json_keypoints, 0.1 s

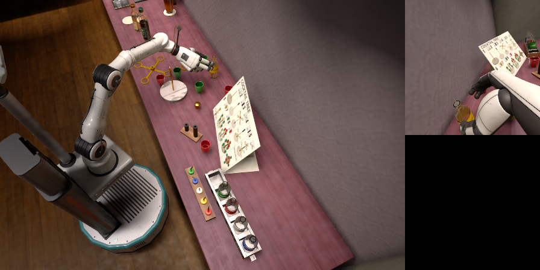R 875 -64 156, 76 -20 -62, -26 -97 0, 75, tips 22 18 177, 34 115 178, 9 115 178, -14 57 94, -31 55 84. Base. Camera -50 -840 1235, 40 35 -85, 65 -76 -1
{"arm": {"points": [783.2, -39.6, 230.0, 886.8, -17.9, 156.1, 862.2, -109.9, 156.0], "thumb": [21.7, 18.2, 176.7], "index": [34.1, 114.7, 178.1], "middle": [8.9, 114.9, 177.9], "ring": [-14.0, 57.0, 93.6], "little": [-30.6, 55.3, 84.2]}, "base": [0.0, 0.0, 0.000]}

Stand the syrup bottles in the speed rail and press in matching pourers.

{"arm": {"points": [795.2, -43.1, 216.0, 898.8, -21.3, 142.0, 874.2, -113.5, 142.0], "thumb": [21.7, 18.1, 176.7], "index": [34.1, 114.9, 178.1], "middle": [8.9, 114.8, 177.9], "ring": [-14.1, 57.0, 93.5], "little": [-30.3, 55.2, 84.2]}, "base": [-0.1, -0.2, 0.000]}
